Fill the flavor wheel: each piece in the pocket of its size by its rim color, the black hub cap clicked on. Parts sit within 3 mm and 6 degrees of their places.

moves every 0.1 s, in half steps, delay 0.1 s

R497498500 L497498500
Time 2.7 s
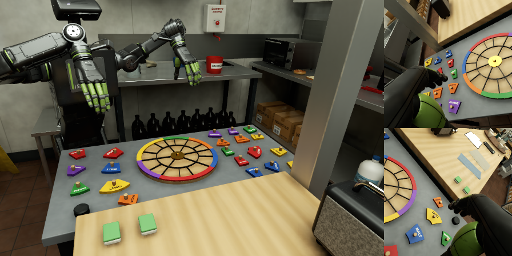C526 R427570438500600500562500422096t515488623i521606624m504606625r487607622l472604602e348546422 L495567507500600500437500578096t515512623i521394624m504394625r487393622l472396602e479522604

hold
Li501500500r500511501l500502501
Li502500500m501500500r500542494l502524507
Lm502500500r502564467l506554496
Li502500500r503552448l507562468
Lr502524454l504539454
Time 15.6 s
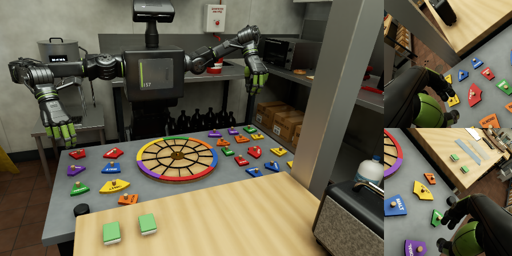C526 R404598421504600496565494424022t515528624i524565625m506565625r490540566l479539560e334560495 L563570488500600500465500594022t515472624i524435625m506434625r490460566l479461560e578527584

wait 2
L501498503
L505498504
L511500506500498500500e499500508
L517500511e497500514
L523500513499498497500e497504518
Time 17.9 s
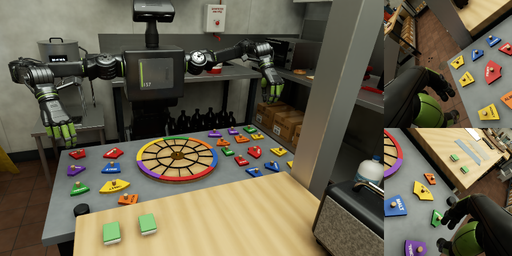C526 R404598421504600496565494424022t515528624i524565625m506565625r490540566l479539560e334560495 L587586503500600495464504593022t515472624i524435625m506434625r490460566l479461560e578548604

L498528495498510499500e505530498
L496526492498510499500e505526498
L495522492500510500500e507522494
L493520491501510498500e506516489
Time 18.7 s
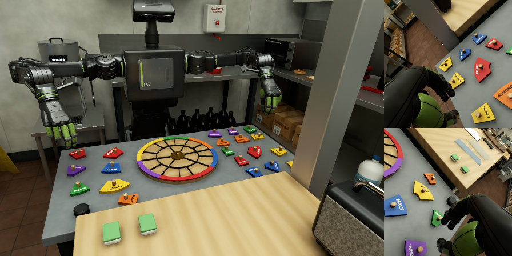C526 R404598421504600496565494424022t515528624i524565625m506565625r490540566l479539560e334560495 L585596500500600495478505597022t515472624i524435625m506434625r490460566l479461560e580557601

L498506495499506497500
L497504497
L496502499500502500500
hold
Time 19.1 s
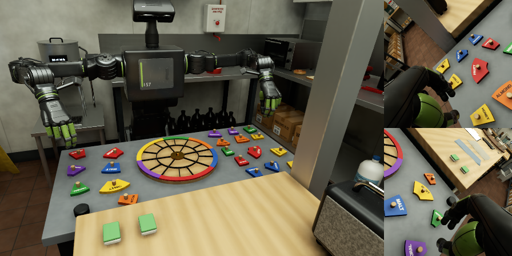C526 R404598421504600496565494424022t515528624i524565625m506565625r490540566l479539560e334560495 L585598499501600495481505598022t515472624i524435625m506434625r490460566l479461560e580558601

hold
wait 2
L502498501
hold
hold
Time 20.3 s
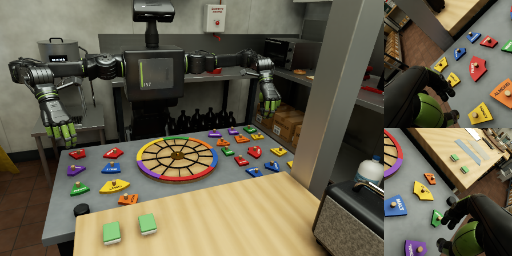C526 R404598421504600496565494424022t515528624i524565625m506565625r490540566l479539560e334560495 L584603499500600499481501598022t515472624i524435625m506434625r490460566l479461560e581558599

L488566508
L490570509
L493564506
L497548503
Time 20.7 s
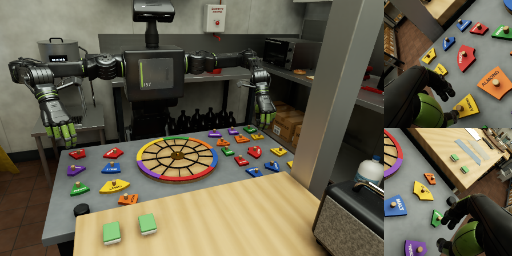C526 R404598421504600496565494424022t515528624i524565625m506565625r490540566l479539560e334560495 L582617501500600500481500598022t515472624i524435625m506434625r490460566l479461560e581558599

L499534502
L499524502
L499516502
L500508500
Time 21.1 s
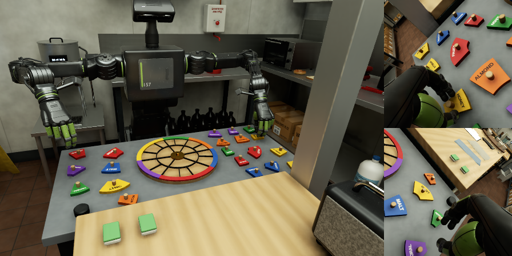C526 R404598421504600496565494424022t515528624i524565625m506565625r490540566l479539560e334560495 L582623501500600500481500598022t515472624i524435625m506434625r490460566l479461560e581558599

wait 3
L500500500
L500502500
L499506502
hold
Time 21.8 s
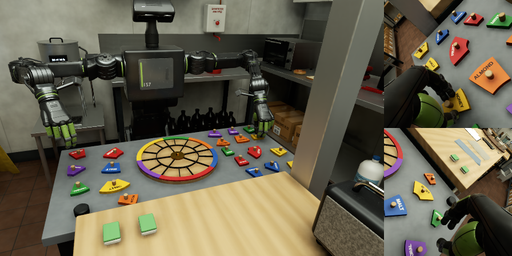C526 R404598421504600496565494424022t515528624i524565625m506565625r490540566l479539560e334560495 L582624501500600500481500598021t515472624i524436625m506435625r490460566l479461560e581558598

L501506503i500498501
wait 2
R502500501 L501496503t500495500i501504500m501504500
R502502501 L501488503i500504500
R500506500 L503490499494500500500t500495500i500506500m500505500
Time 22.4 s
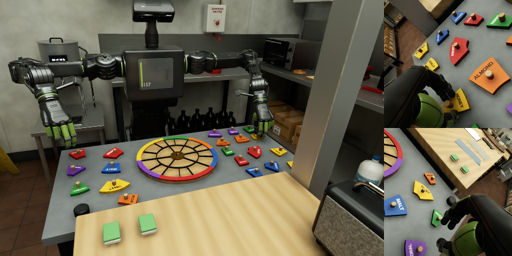C526 R404598422504600496565494424022t515528624i524565625m506565625r490540566l479539560e334560495 L582624501500600500481500598021t515471624i524435626m506435625r490460566l479461560e581558599

R500510500 L503496497490500498500t500495500i500505500m500505500
R499512502 L503502499t500495500i500505500m500505500
R499512502 L500506500498500499500t500495500i500506500m500505500
R500512500502500501500 Lt500500499i500505500m499500500
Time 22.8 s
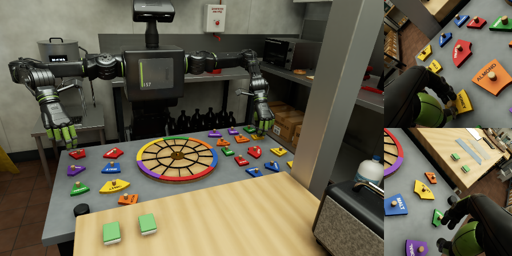C526 R404600422504600496565494425022t515528624i524565625m506565625r490540566l479539560e333560495 L583623500501600496481505598008t515465625i524443626m507441625r490460566l479461560e580558600

R500512500 L498498499t500498499i500501499m500501499
R500510500 L500486500t500493498i499502499m500503499r500500499l500500499
R500510500 L498470499t501488497i499502498m500505498r500500497l500500497
R500510500 L484460496500504500500t501491498i499503499l501500497
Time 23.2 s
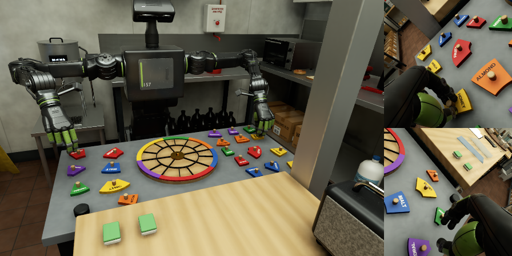C526 R404603422503600496565495424022t515528624i524565625m506565625r490540566l479539560e334560495 L583623500501600495481505598006t515464624i524445625m507442625r490460566l479461560e580557600

R499510502 L467458492500510500500r500500497
R497508501 L438460483500518500500i499504499r500500497l501499498
L408464476500526500500l501500498
R500500500 L391478472500530500500r500500497l500500498
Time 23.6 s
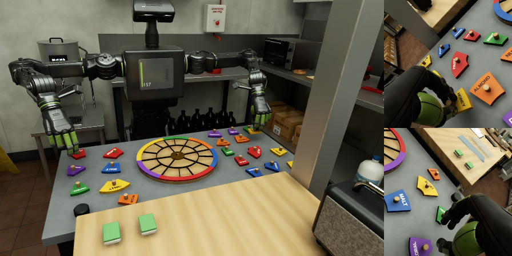C526 R404605422503600496565495425022t515528624i524565625m506565625r490540566l479539560e333560495 L575614498501600495489505599004t515463624i524445625m506442625r490460562l479461556e580557599

R500500500 L385492470499532502500r500500497l500500498
L383498469499534502500
Re499500502 L383498469500534500500r500499498l500499498e520514418
L383498471500534500500
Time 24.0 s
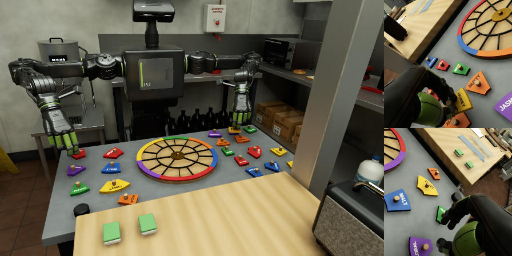C526 R404606422503600496565495425022t515528624i524565625m506565625r490540566l479539560e333560495 L551611492499600495513505599004t515463624i524445625m506442625r490460559l479460554e585561588

L385498470500534500500
L385500472499532502500t500493498r500499499l500499499
L383498471499532502500e495512383
L383498471500534500500
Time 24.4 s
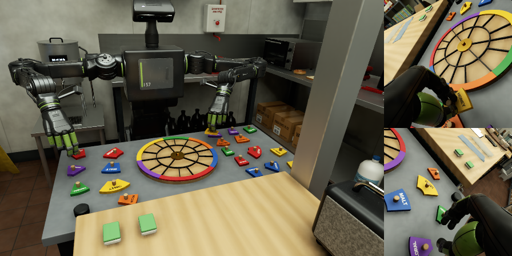C526 R404606421503600496565495424022t515528624i524565625m506565625r490540566l479539560e333560495 L525612485498600495537505593004t515463624i524445625m506442625r490459558l478459552e587564565

L385498470500534500500r499499499
L385498470499532502500
L385498472499532502500
L390498474499532502500e444502393
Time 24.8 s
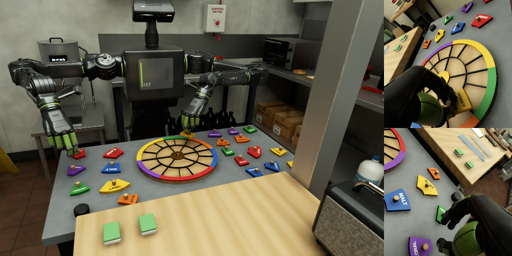C526 R404606421503600496565495424022t515528624i524565625m506565625r490540566l479539560e333560495 L499612478497600496559505580004t515463624i524445625m506442625r490458557l478459552e581567538

L400498477499528502500
L427502483504520506500t500491497m500506498r500499499l500500499
L459508489509514510500t500490496i499505498m500506497
R503496503 L485514494512506513500t500489496
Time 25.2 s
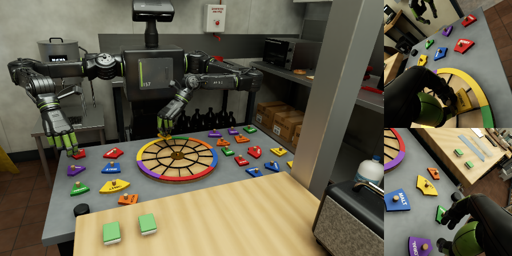C526 R403606421504600496565495425022t515528624i524565625m506565625r490540566l479539560e333560495 L476612472494600500575504566004t515463624i524445625m507442626r490457556l478458551e568568517

L498520499514500514500t500493498i499503499m499505498
L504520501511500511500
L504514501506500507500
L501506503503500503500
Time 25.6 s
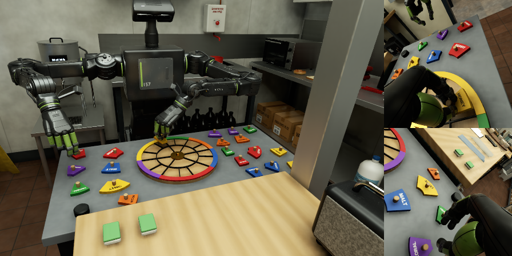C526 R404606421503600496565495425022t515528624i524565625m506565625r490540566l479539560e333560495 L475616471486599509576505565004t515463624i524445625m506443625r490457556l478459551e568572517

hold
hold
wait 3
R502496505 L503498503
hold
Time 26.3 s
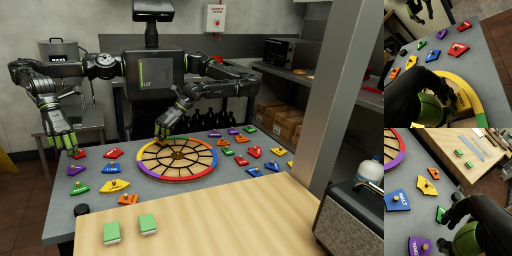C526 R404606421504600496565495425022t515528624i524565625m506565625r490540566l479539560e333560495 L475617471485598510576505565004t515463624i524445625m506443625r490457556l478459551e568573518

hold
hold
L500502504500504500500
L500508504499508502500
L500510504499508502500
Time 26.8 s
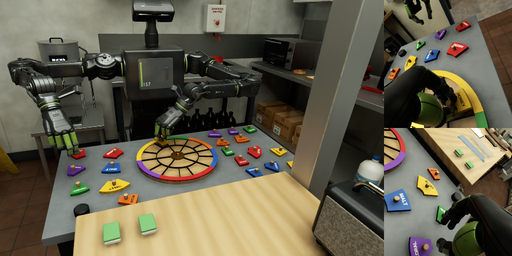C526 R404606422504600496565495425022t515528624i524565625m506565625r490540566l479539560e333560495 L475618472485598510578505563004t515463624i524445625m506443625r490457556l478459551e568573518

L501508503
R501498503 L504504500
L506500496
L508498495
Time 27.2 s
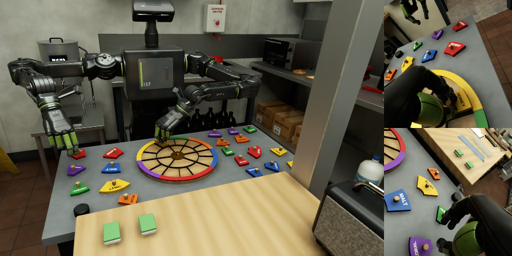C526 R404606422504600496565495425022t515528624i524565625m506565625r490540566l479539560e333560495 L476620472485598511579505561004t515463624i524445625m506443625r490457556l478459551e568574518

L507500494499500497500
L502504501488500491500
L497506507480500484500
L496506509480500484500t498492497i499505498
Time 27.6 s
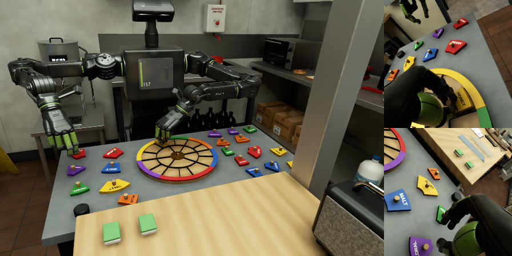C526 R404606422504600496565495425022t515528624i524565625m506565625r490540566l479539560e333560495 L476620471489599505579505561004t516463624i524445626m506443625r490457556l478459551e568574518

L497506507487500489500t498491497m500505497
L500504504493500495500t499490497i499506498m500506497
L501500503
hold
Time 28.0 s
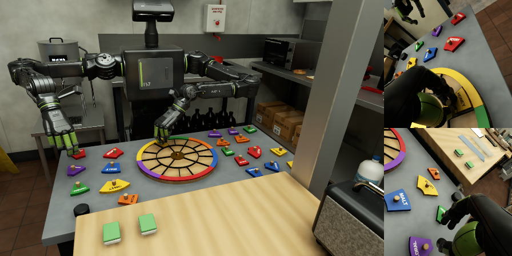C526 R404606422504600496565495424022t515528624i524565625m506565625r490540566l479539560e333560495 L476621471496600497579505560003t515462624i524445625m506443625r490457556l478459551e567573517

hold
Lt499495498i499502499m500503499
L501498503t500500499i500499500m500501500
Lt500502500i500498500m500498500
L502494501t500504500i500496500m500496500
L501488503t500510500i500489500m500489500r500501502l500501501e500486496
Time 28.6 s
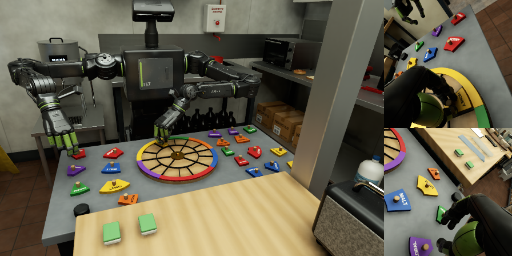C526 R404606421504600496565495425022t515528624i524565625m506565625r490540566l479539560e333560495 L476621471496600497579505561006t515464624i524444625m506442625r490457556l478459551e567573517

L501480503t500512500i500487500m500488500r500500504l501503503
L500470504t500508500i500491500m500493500r500501503l501502505
L503462503r500502506
L513470505500504500500r500502505
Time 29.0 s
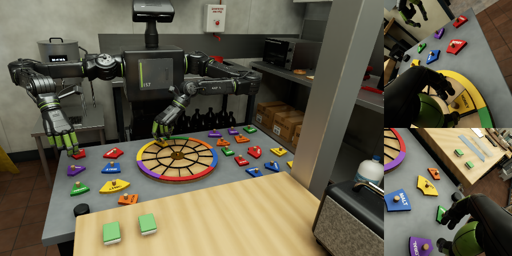C526 R404606422503600496565495425022t515528624i524565625m506565625r490540566l479539560e333560495 L476615471496600497579505561029t515475624i524431625m506431625r490459560l478461555e568569517

L529484507500508500500l500499503
L559492514500516500500r500500502
L587496520500524500500r500500502l500500502
L600498523499528502500
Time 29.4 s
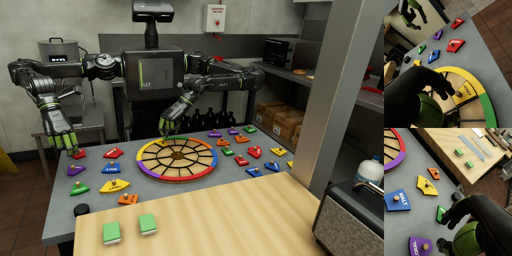C526 R404606421504600496565495425022t515528624i524565625m506565625r490540566l479539560e333560495 L488613474496600497586505551029t515475624i524431625m506431625r490460565l478460558e575567527

L604500524499532502500l501500501
L607500523500532500500l501500501
L607498523501532498500
L607498521500534500500
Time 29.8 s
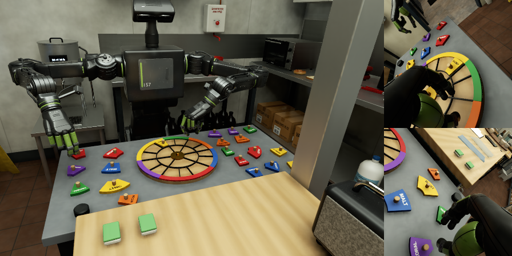C526 R404606422504600496565495425022t515528624i524565625m506565625r490540566l479539560e333560495 L508613478495600498594505533029t515475624i524431625m506431625r490460566l479460559e582568540

L607500523500534500500e513496545
L602500523501530498500e509492533
L593500520501528498500e506496524
L565500514500520500500e503496510
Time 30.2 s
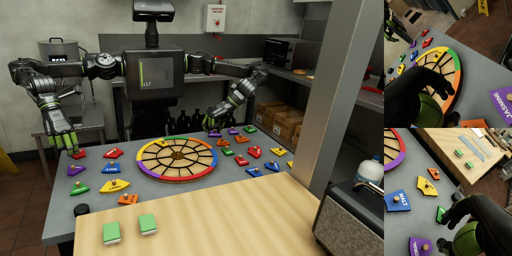C526 R404606422503600496565495425022t515528624i524565625m506565625r490540566l479539560e333560495 L531613483495600499599506510029t515475624i524431625m506431625r490460566l479461559e585567550

L537500510500512500500e502498507
L517502506501506498500
L509500504
L504500501501502498500
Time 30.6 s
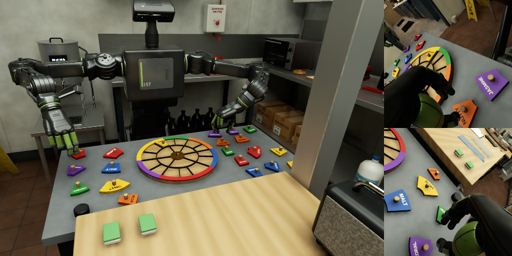C526 R404606422503600496565495425022t515528624i524565625m506565625r490540566l479539560e333560495 L539613484494600500600506502029t515475624i524431625m506431625r490460566l479461559e585567553

hold
L499498502
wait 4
L499500502
hold
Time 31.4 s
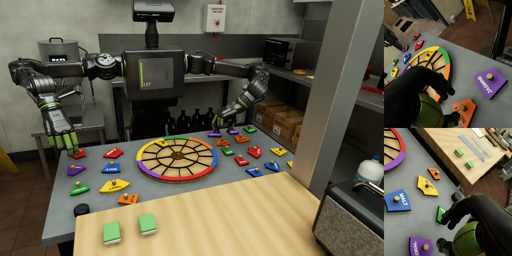C526 R404606422503600496565495425022t515528624i524565625m506565625r490540566l479539560e333560495 L539613484495600500600505501029t515475624i524431625m506431625r490460566l479461559e585567552

hold
hold
L500514506t500495500i499505500m500505500
L498532510
L500540511i500505500m500505500
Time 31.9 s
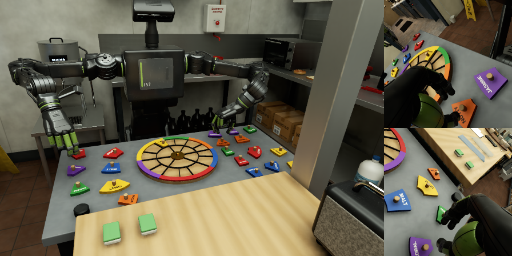C526 R404606422503600496565495425022t515528624i524565625m506565625r490540566l479539560e333560495 L539615484495600500600505501027t515474624i524432625m506432625r490460566l479461559e585568553

L502538507t500496500i500505500m500505500
L500526504i500505500m500505500
L499514502t500497500i500505500m500505500
L499504502500500500500t499496500i500506500m500505500
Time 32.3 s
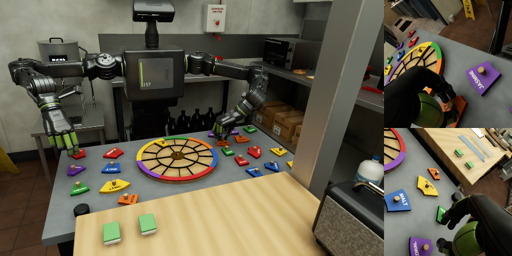C526 R404606422503600496565495425022t515528624i524565625m506565625r490540566l479539560e333560495 L539623486495600500600505501013t516468624i524440626m506440625r490460566l479461559e585571553

Lt499496500i500505500m500505500
Lt500496500i500506500m500505500
Lt500499500i500505500m500501500
Lt500495498i499502499m500502498
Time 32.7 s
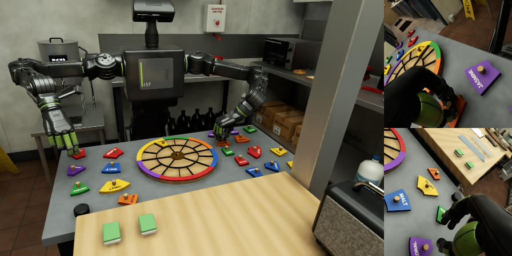C526 R404606422503600496565495425022t515528624i524565625m506565625r490540566l479539560e333560495 L539624486495600500600505501006t515466625i524445626m506444626r490460566l479461559e585571553

Lt500491497i499502498m500504497r500500497l500500498
hold
Li499503499m500505498r500500497l501500497
L501496503r500500497
